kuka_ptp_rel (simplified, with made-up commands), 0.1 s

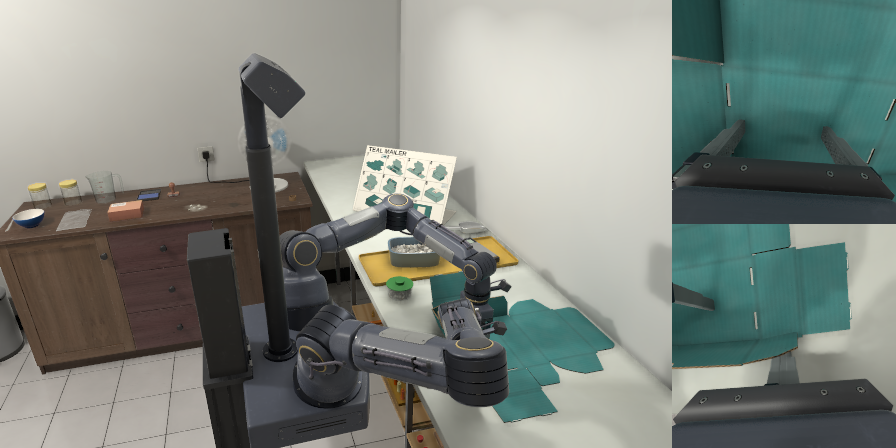R joints 49 58 64 127 -100 60 79, 417 -171 49, 30 9 -95, -3 -99 -11, 0. L joints 14 79 58 82 -83 78 63, 517 20 15, 0 0 -100, -2 -100 0, 110. Torso joints 579. Base. Camera -97 -1046 935, 19 88 -43, 97 -23 -4

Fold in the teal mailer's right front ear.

R: PTP_REL {A1 -1.94, A2 0.59, A3 0.40, A4 -2.60, A5 1.11, A6 0.37, A7 -0.79}
R: GRIP(1.0)
L: PTP_REL {A1 0.00, A2 -0.09, A3 0.06, A4 0.05, A5 0.06, A6 0.06, A7 0.01}
L: GRIP(109.7)
SET_torso({t1 -0.8})
